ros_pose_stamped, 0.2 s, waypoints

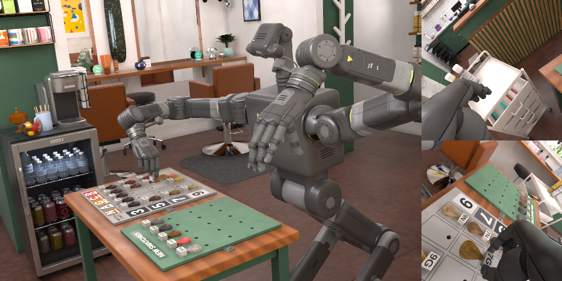R 403 -289 917, 0 0 -100, 1 100 0, 10, tips 15 29 124, 16 62 126, 7 45 63, -10 43 56, -22 42 51. L 439 432 1149, 0 0 -100, -100 0 0, 96, tips 15 12 123, 21 -106 124, 4 -106 125, -13 -107 122, -28 -104 102. Base. Camera 1007 1127 1430, -50 -83 -26, -84 53 -8
right_pose: {position: {x: 0.4033, y: -0.2886, z: 0.9175}, orientation: {x: -0.003, y: -1.000, z: -0.002, w: 0.000}}
right_gripper: {position: 0.0098}
right_thumb: {thumb_x: 0.0148, thumb_y: 0.0289, thumb_z: 0.1243}
right_index: {index_x: 0.0159, index_y: 0.0622, index_z: 0.1258}
right_middle: {middle_x: 0.0069, middle_y: 0.0452, middle_z: 0.0628}
right_ring: {ring_x: -0.0100, ring_y: 0.0430, ring_z: 0.0558}
right_little: {little_x: -0.0219, little_y: 0.0420, little_z: 0.0506}
left_pose: {position: {x: 0.4395, y: 0.4322, z: 1.1494}, orientation: {x: 0.707, y: -0.707, z: 0.001, w: 0.001}}
left_gripper: {position: 0.0960}
left_thumb: {thumb_x: 0.0150, thumb_y: 0.0120, thumb_z: 0.1231}
left_index: {index_x: 0.0211, index_y: -0.1056, index_z: 0.1242}
left_middle: {middle_x: 0.0040, middle_y: -0.1062, middle_z: 0.1253}
left_ring: {ring_x: -0.0126, ring_y: -0.1069, ring_z: 0.1215}
left_little: {little_x: -0.0282, little_y: -0.1044, little_z: 0.1022}
base: {forward: 0.0000, left: 0.0000, turn_left: 0.000}

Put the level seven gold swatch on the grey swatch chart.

right_pose: {position: {x: 0.3989, y: -0.3193, z: 0.9073}, orientation: {x: -0.002, y: -1.000, z: 0.001, w: 0.002}}
right_gripper: {position: 0.0000}
right_thumb: {thumb_x: 0.0163, thumb_y: 0.0466, thumb_z: 0.1191}
right_index: {index_x: 0.0185, index_y: 0.0442, index_z: 0.1196}
right_middle: {middle_x: 0.0069, middle_y: 0.0447, middle_z: 0.0630}
right_ring: {ring_x: -0.0104, ring_y: 0.0424, ring_z: 0.0561}
right_little: {little_x: -0.0215, little_y: 0.0420, little_z: 0.0506}
left_pose: {position: {x: 0.4393, y: 0.4322, z: 1.1492}, orientation: {x: 0.707, y: -0.707, z: 0.001, w: 0.000}}
